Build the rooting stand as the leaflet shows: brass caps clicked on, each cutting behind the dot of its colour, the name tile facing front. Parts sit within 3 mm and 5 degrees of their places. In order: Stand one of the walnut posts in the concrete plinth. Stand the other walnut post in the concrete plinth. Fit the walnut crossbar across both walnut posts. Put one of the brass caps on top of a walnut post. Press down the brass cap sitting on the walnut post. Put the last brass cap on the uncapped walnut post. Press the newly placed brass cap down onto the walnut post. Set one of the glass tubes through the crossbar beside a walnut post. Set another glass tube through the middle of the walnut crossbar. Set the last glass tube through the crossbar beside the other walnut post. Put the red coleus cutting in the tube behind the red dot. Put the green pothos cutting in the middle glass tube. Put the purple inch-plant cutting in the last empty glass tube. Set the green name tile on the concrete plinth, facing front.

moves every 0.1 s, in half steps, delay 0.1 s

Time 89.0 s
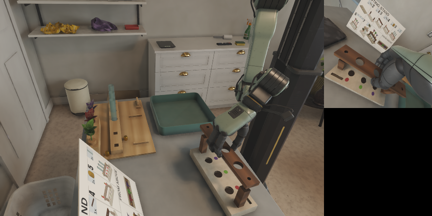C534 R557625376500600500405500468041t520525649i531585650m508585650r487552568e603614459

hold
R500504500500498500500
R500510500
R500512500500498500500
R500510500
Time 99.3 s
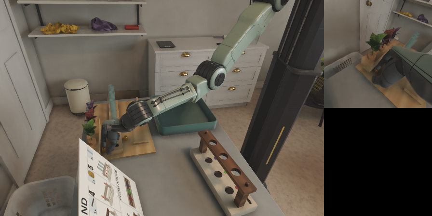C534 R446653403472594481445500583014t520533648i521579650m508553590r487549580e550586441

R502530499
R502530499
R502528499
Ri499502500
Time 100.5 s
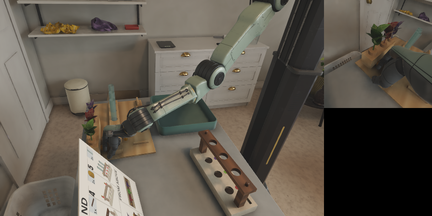C534 R447658402472594481445501583014t520533648i520579650m508552590r487549580e550586441

R495466513
R494478519
R492492520
R495500513
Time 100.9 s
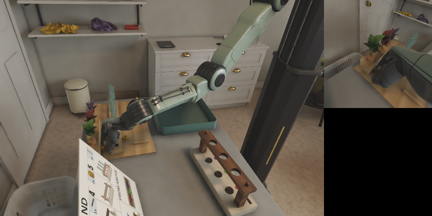C534 R445652406472594480445501583014t520533648i520579650m508552590r487549580e551588444

hold
hold
hold
R500498500
Re503514501
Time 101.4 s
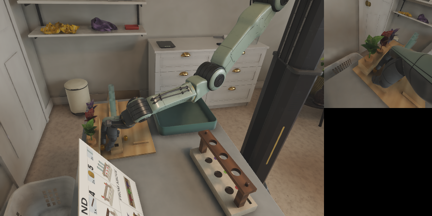C534 R445652406472594481445500583014t520533648i520579650m508552590r487549580e551589444

R500498500e503526501
Re503532501
Re503532501
Re503536501
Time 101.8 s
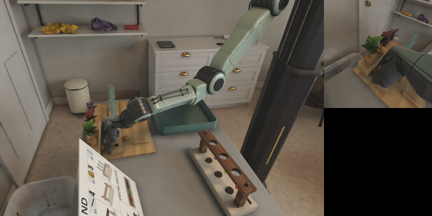C534 R445652406471594480445500583014t520533648i520579650m508552590r487549580e552595444

Re500538500
Re500538500
Re499536498
R500500500e499532498
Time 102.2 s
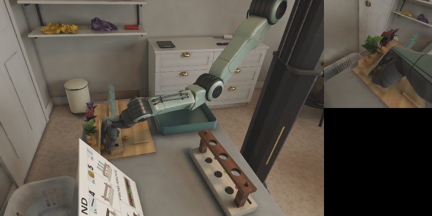C534 R445652406471594481445500583014t520533648i520579650m508552590r487549580e552604444

Re499526498
R500500500e499520498
R500502500e499514498
hold
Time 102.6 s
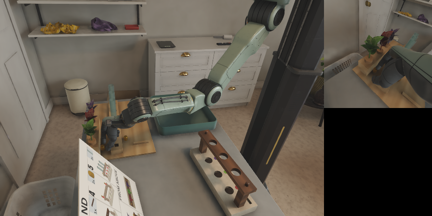C534 R445652406472594481445500583014t520533648i520579650m508552590r487549580e551609444

hold
hold
R499502503500506500500
R496502504500510500500
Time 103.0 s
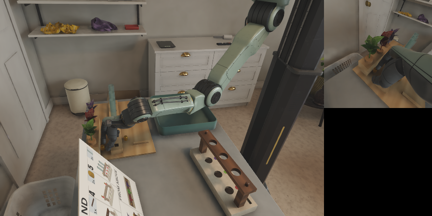C534 R445652407471594481446501584014t520533648i520579650m508552590r487549580e551608444

R494502505502514499500
R493502508502516499500
R493500508501516502500
R493502508500518500500
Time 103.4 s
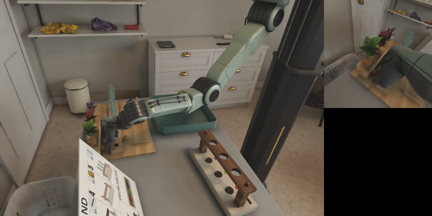C534 R444652408469594485456500590014t520533648i520579650m508552590r487549580e548604441

R492502506500518500500
R493502508500516500500
R493502508500516500500
R493500508500516500500
